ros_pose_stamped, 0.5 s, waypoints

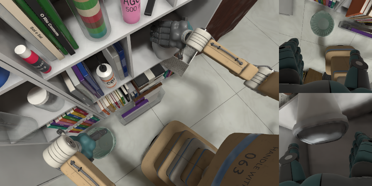R 581 -495 200, 66 -41 -63, 65 74 19, 156, tips 0 -102 177, 43 100 180, 14 100 180, -14 100 180, -43 100 180. L 525 241 118, -3 0 -100, 0 -100 0, 156, tips 0 97 180, 43 -93 183, 14 -93 183, -14 -93 183, -43 -93 183. Camera 360 61 863, 19 -24 -95, -79 -61 -1
right_pose: {position: {x: 0.5806, y: -0.4950, z: 0.1997}, orientation: {x: 0.356, y: 0.831, z: -0.067, w: 0.423}}
right_gripper: {position: 0.1564}
right_thumb: {thumb_x: 0.0000, thumb_y: -0.1024, thumb_z: 0.1766}
right_index: {index_x: 0.0427, index_y: 0.0995, index_z: 0.1802}
right_middle: {middle_x: 0.0142, middle_y: 0.0995, middle_z: 0.1802}
right_ring: {ring_x: -0.0142, ring_y: 0.0995, ring_z: 0.1802}
right_little: {little_x: -0.0427, little_y: 0.0995, little_z: 0.1802}
left_pose: {position: {x: 0.5250, y: 0.2414, z: 0.1180}, orientation: {x: -1.000, y: 0.001, z: 0.015, w: 0.002}}
left_gripper: {position: 0.1564}
left_thumb: {thumb_x: 0.0000, thumb_y: 0.0966, thumb_z: 0.1802}
left_index: {index_x: 0.0427, index_y: -0.0934, index_z: 0.1834}
left_middle: {middle_x: 0.0142, middle_y: -0.0934, middle_z: 0.1834}
left_ring: {ring_x: -0.0142, ring_y: -0.0934, ring_z: 0.1834}
left_little: {little_x: -0.0427, little_y: -0.0934, little_z: 0.1834}

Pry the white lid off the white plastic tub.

right_pose: {position: {x: 0.6021, y: -0.5098, z: 0.1767}, orientation: {x: 0.352, y: 0.823, z: -0.069, w: 0.441}}
right_thumb: {thumb_x: 0.0000, thumb_y: -0.1023, thumb_z: 0.1765}
right_index: {index_x: 0.0427, index_y: 0.1000, index_z: 0.1801}
right_middle: {middle_x: 0.0142, middle_y: 0.1000, middle_z: 0.1801}
right_ring: {ring_x: -0.0142, ring_y: 0.1000, ring_z: 0.1801}
right_little: {little_x: -0.0427, little_y: 0.1000, little_z: 0.1801}
left_pose: {position: {x: 0.5248, y: 0.2415, z: 0.1179}, orientation: {x: -1.000, y: 0.001, z: 0.016, w: 0.002}}
